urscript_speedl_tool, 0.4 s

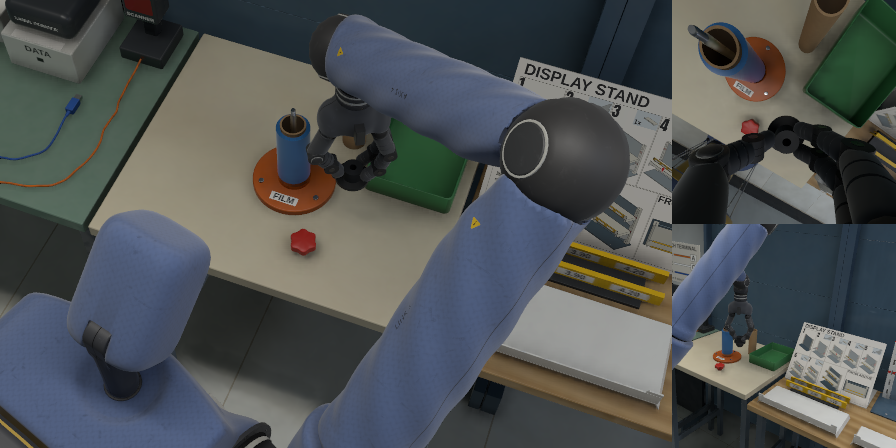R 56 1275 925, 0 100 1, 98 0 18, 22, tips 0 -22 176, 15 22 178, -15 23 178. Camera 1445, 2 84 54, 100 -2 0

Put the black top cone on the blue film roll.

speedl(in_tool([0.122, -0.092, -0.195, 0.00, 0.00, 0.00]), a=5)
rq_move(244)
set_thumb([0.000, 0.003, 0.000])
set_index([0.000, -0.005, 0.000])
set_middle([0.000, -0.005, -0.002])
